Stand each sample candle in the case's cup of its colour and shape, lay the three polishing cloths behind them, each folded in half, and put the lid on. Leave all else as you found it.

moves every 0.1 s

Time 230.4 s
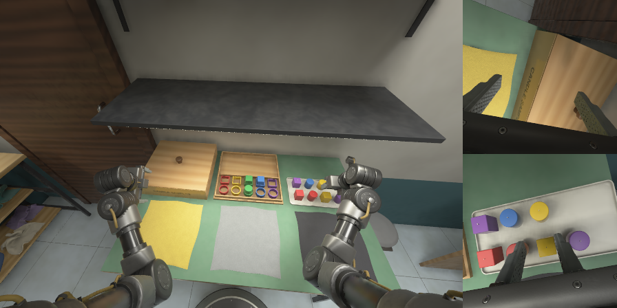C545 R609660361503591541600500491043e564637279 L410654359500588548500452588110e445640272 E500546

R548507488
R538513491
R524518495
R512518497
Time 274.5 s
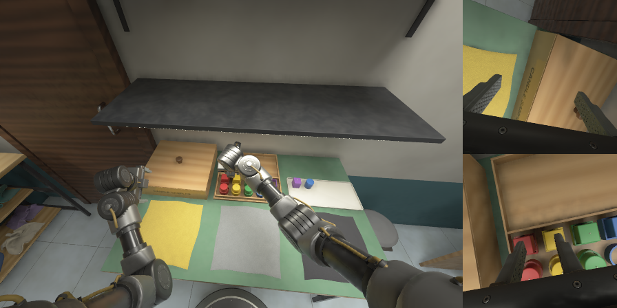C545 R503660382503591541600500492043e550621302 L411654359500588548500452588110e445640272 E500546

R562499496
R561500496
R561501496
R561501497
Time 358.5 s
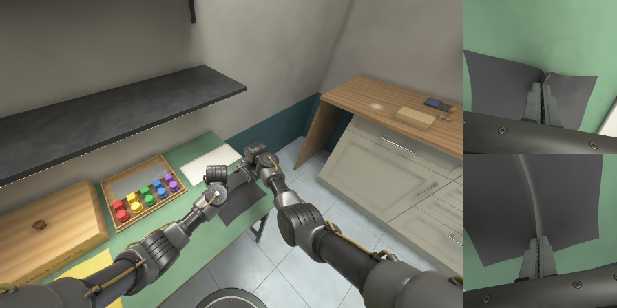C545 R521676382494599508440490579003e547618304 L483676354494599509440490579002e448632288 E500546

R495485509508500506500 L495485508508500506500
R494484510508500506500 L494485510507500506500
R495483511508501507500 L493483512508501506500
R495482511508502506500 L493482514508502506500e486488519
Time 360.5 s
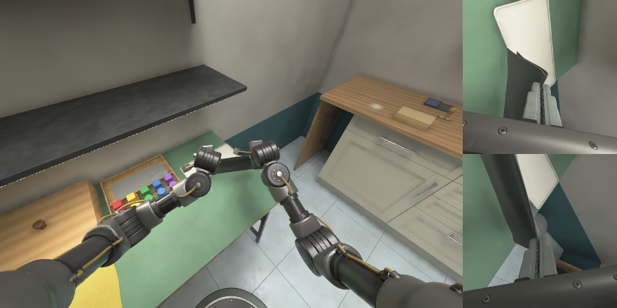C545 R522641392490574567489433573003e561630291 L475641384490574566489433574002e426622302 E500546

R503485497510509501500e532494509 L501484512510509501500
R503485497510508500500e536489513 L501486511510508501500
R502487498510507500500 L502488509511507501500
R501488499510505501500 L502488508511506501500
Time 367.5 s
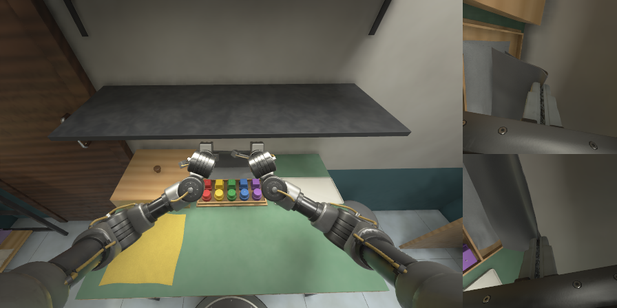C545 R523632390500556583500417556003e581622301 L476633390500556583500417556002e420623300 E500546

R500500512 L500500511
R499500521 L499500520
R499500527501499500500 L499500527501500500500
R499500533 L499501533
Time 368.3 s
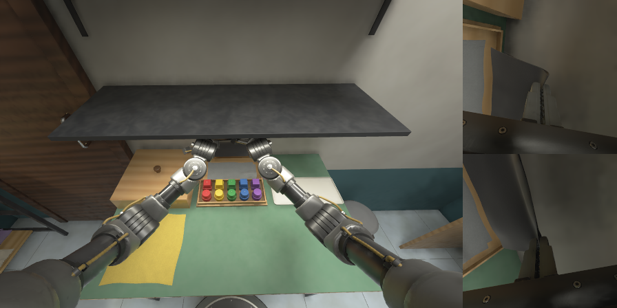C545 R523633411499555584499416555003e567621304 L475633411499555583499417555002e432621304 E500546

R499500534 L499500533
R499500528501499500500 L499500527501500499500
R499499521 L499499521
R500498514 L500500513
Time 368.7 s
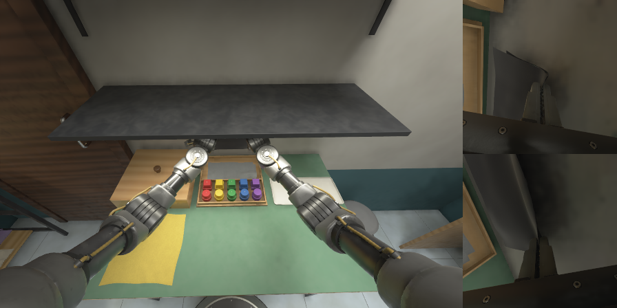C545 R522633422498554584499416554003e562615310 L475634421499555584499416555002e438616309 E500546

R500500508 L499500508
R500508504 L499508504
R500518502499500500500 L500517502499499500500
R500525500498500500500 L500525500
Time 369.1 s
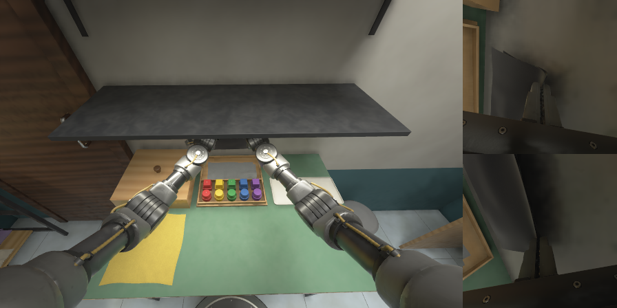C545 R522636425498554584499416554003e561614311 L475636424499555584499416555002e439615310 E500546

R500527500497500500500 L501527499498500500500
R500526498497500500500 L500527498497500500500
R500523497497500499500 L500523497497500500500
R500518494497500499500 L500518495497500500500
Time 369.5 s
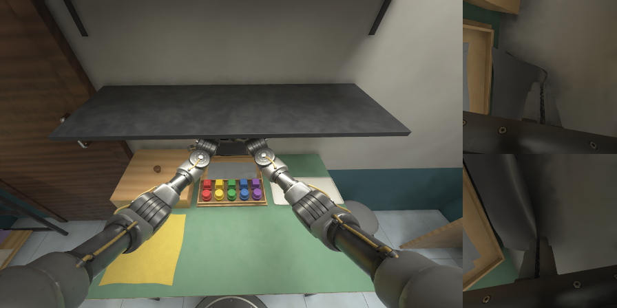C545 R522646424498557582499418557003e559614310 L475646423498557582498418557002e441615309 E500546

R501514492497500500500 L500513492497500500500
R501511488496500500500 L500510488496500500500
R501509485496500500500 L500509484495500500500
R500508482495500500500 L500509481495500500500
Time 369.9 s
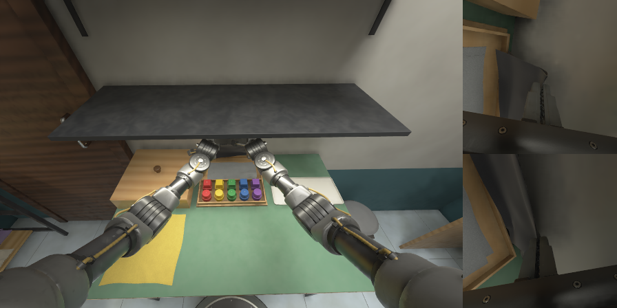C545 R523651420498561579499421561003e559617308 L475651419498561579499421561002e440618307 E500546

R500509480494500500500 L500509480494500500500
R500511479494500500500 L500511480494500500500
R501511480494500500500 L500511481494500500500
R501508486 L500508487496500500500
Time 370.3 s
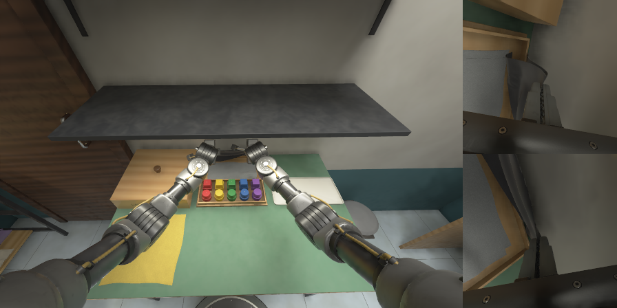C545 R523654413498567574499426567003e561621304 L475655412498567574498426567002e439621303 E500546

L501503493
hold
L500500500
hold
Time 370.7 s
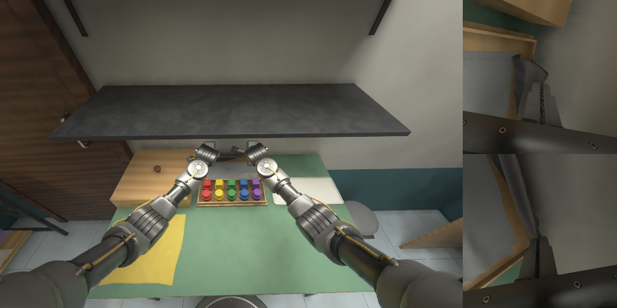C545 R523655411498568573499427568003e562621303 L475656410499568573498427568002e438622302 E500546

hold
hold
R500502492498500500500e498504495 L500502492498500500500
R500505485495500500500e499508491 L500505485495500500500
R500509478493500500500e500510489 L500508479493500500500
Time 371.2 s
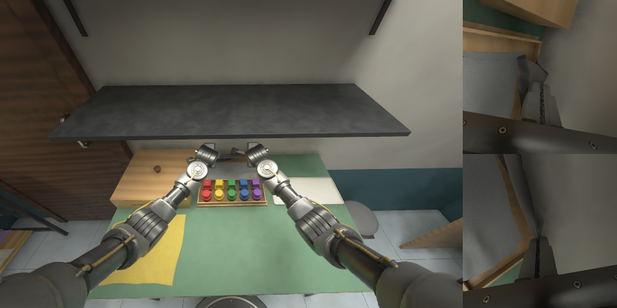C545 R523656408498571571499429571003e561623301 L475657407499571571499429571002e438623301 E500546

R501510478493500499500e501508490 L500510478493500500500
R501513479492500499500e500507490 L501513479492500500500
R501514481492500500500 L501515480492500500500
R500515482493500500500 L501516482492500500500
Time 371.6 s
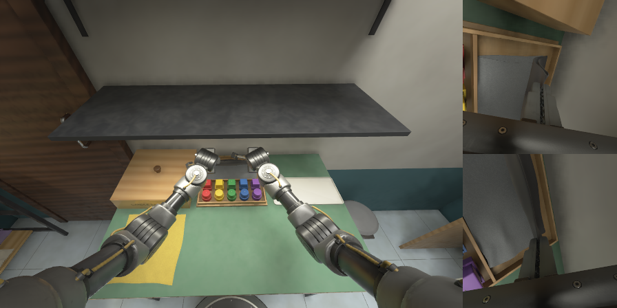C545 R523661400498577563498437577003e561626298 L475662399499577563499437577002e438626298 E500546

R500516484494500500500 L500515484494500500500
R500515485494500500500 L500515485494500500500
R500516487493500500500 L500516486494500500500
R500515489494500500500 L501515489494500500500
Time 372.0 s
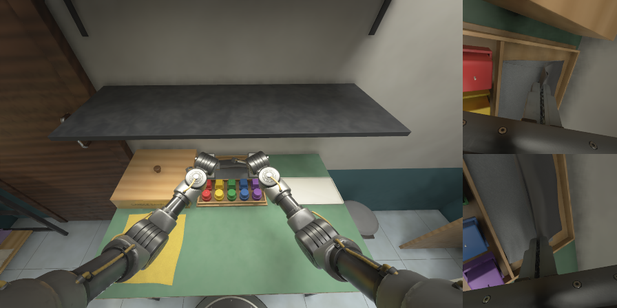C545 R523667395498582557498443582003e561628295 L475667394499582557499443582002e439628295 E500546

R500514491495500500500 L501514490495500500500
R500512492496500500500 L500512492496500500500
R500510494 L500510494
hold
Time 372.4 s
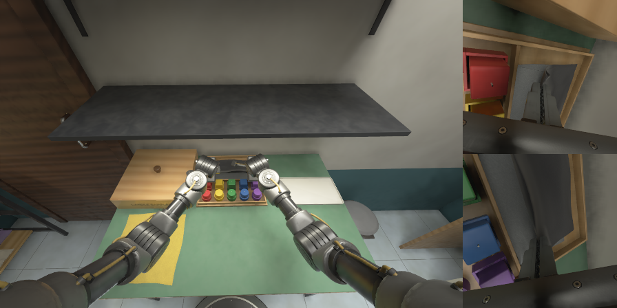C545 R523671392498584554498446584003e560629294 L476672391499584553499447584002e440629294 E500546

L500502499
R501500500
hold
hold
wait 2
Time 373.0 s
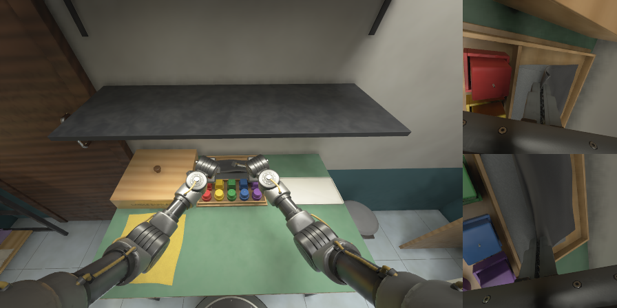C545 R523672392498584554498446584003e560629294 L476672391499584553499447584002e440629293 E500546

R500500497 L500501497
R500501495501500500516 L500501495501500500516
R500500496 L500500496
L500498500
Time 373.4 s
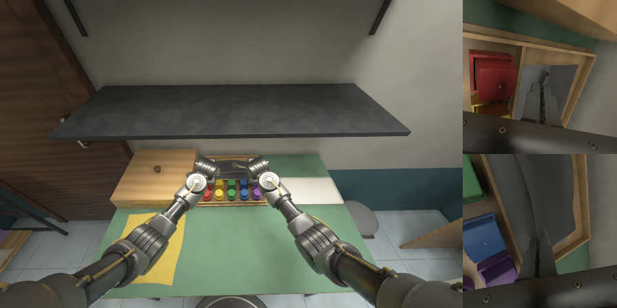C545 R523672391498584554498446584010e561630293 L476672390499584554499446584011e439630292 E500546

R499498501
R500498501 L500499501
R500496500 L500496499
R500492497 L500492497
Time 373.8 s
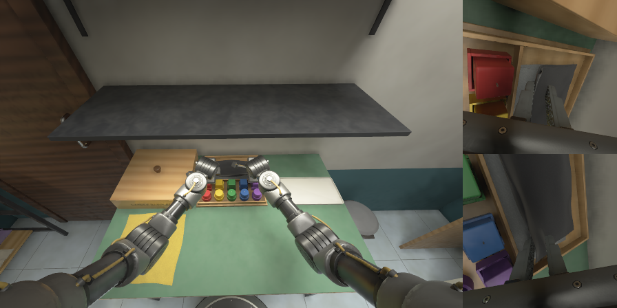C545 R523671391498584554498446584019e560629293 L476671390499584554499446584018e439630292 E500546

R500487495 L500487495
R500482495 L500483495
R500477495 L500477495
R500474494500500500534 L500473494500500500533
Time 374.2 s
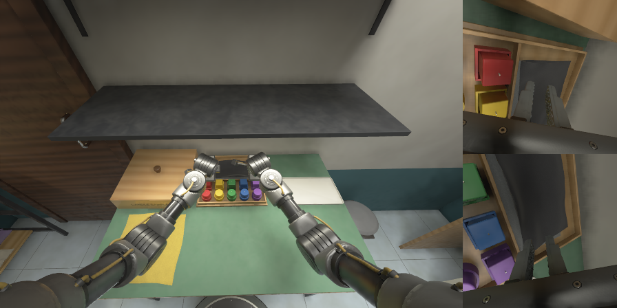C545 R523664389498584554498446584019e561630292 L476664388499584554499446584018e438630292 E500546

R500475491 L500474491
R501479487501501500500 L500479489501500500500
R501482485502502500500 L500482487501501500500
R500483485 L501483487502502500500
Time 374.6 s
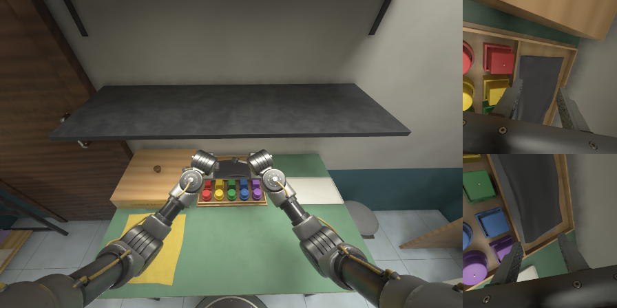C545 R523656385499583556500444583053e564631291 L476656384499583555499445583051e435630292 E500546

R500485488501501500500 L501485489
R500489490501501499500 L500489492
R500494495 L500494496
hold
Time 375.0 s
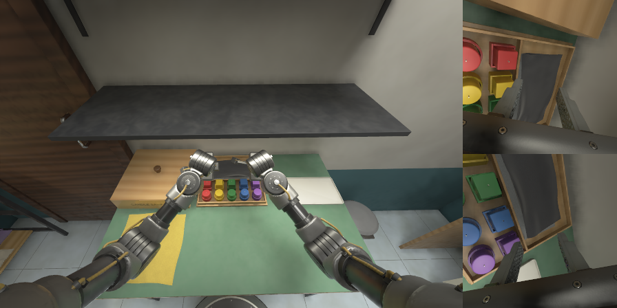C545 R523652381500582557500443582053e567631291 L476652381500583556500444583051e433631291 E500546

hold
hold
R500500499
B499500503
B496500512
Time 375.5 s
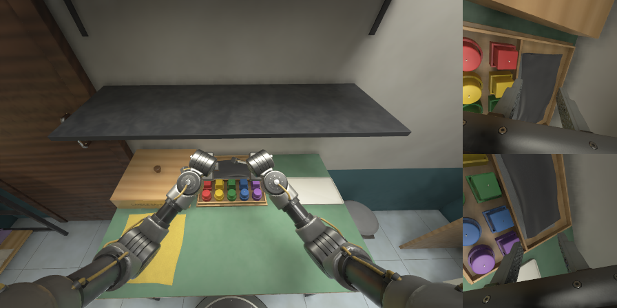C545 R523652381500582557500443582053e567631290 L476652381500583556500444583051e433631291 E500546

B492500525
L498499499 B488500539
R497498499 L497499498 B485499551
B481499562
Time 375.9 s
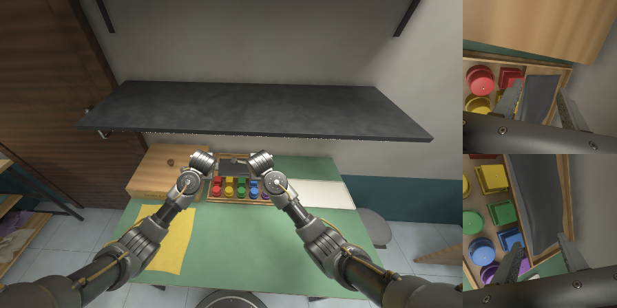C545 R523652381500582557500443582053e565631291 L476652381500583556500444583051e431631288 E500546

R498499500 L498500499 B479499569
B476498576
L499499499501500500500 B476498580
R499499499500499500500 B475498579
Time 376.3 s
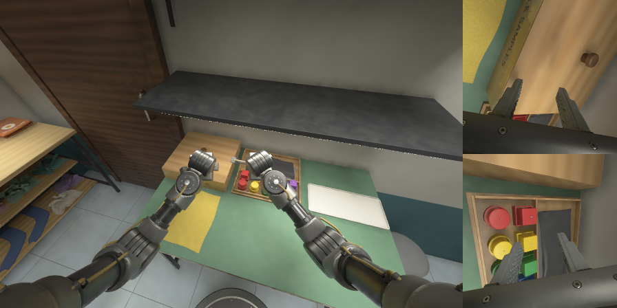C545 R523652381500582557500443582053e567631291 L475652381500583556500444583051e433631290 E500546

B476498577
B477498573
R501500500 B479499568
B482499557
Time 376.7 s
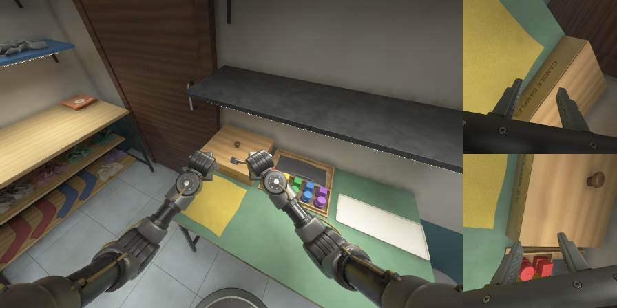C545 R523652382500582557499443582053e567631291 L475652381500582557500443582051e433631290 E500546

L502500500 B485499549
B489499538
R502500500 L502500501 B493499523
hold
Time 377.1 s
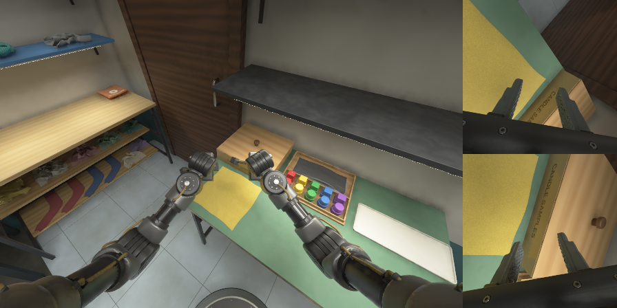C545 R523652382500582557499443582053e567631291 L475652381500582557500443582051e433631291 E500546

R503501500500501501500 L503500501
hold
hold
hold
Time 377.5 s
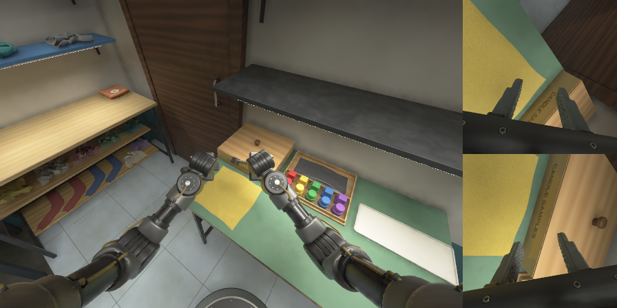C545 R523652381500582557501443582053e566631290 L476652381500582557500443582051e432631290 E500546

hold
hold
hold
Re496501499
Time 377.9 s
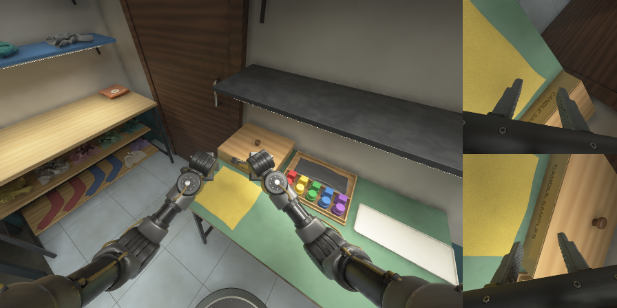C545 R523652381500582557501443582053e566631290 L476652381500582557500443582051e433631291 E500546

hold
R499500498e494500500
R500501496498502499500 L499501500498502500500
R499503493497504499500 L499503500496504500500
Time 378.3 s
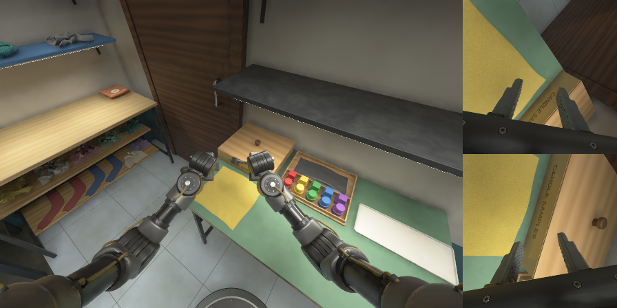C545 R523652381500583556501444583053e565631290 L476652381500583556500444583051e433631290 E500546

R499504491495506500500 L499505500495506500500
R498505488494507500500 L499505499494507500500
R497506486493508501500 L498506499493508500500
R496508484492509501500 L498507499492509501500
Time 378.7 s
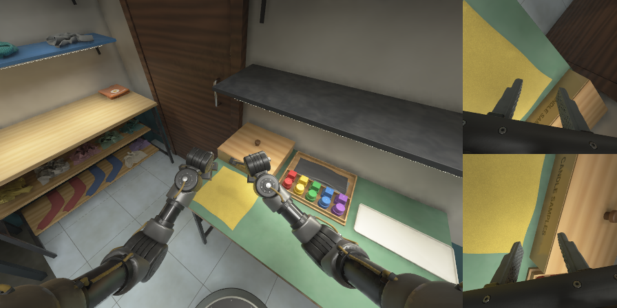C545 R523654377505587550508450586053e565630292 L475654381505587549508450586051e440632288 E500546

R496509483491510501500 L498509500492510501500
R495510482491511501500 L499510500491511502500
R495511482491511502500 L498511500491511502500
R495512481490511502500 L499511499491511503500
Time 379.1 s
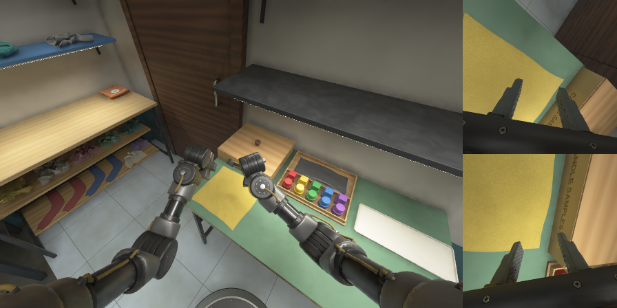C545 R521658370509592539521460589053e563629293 L475658381509592538521461590051e447631290 E500546

R494512480490512503500 L499512498491511503500
R493513480490512503500 L500513498490512503500
R493514480490512504500 L500513499490512503500
R493514481490511504500 L500514499491512504500
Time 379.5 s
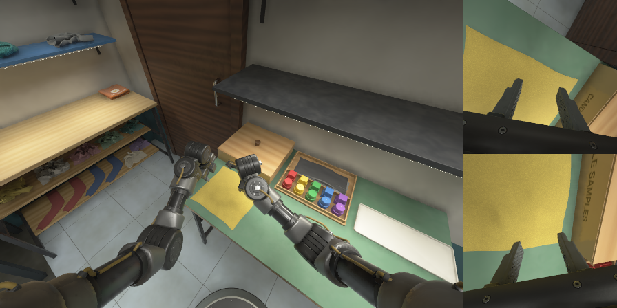C545 R519663363510596526536473589053e559630292 L474663381510596525536473589051e451627294 E500546

R493514482491511504500 L501514499492511504500
R493514483492511504500 L500514498492511504500
R493514483492510504500 L501513498492510504500
R493513485493509504500 L501513498493509504500
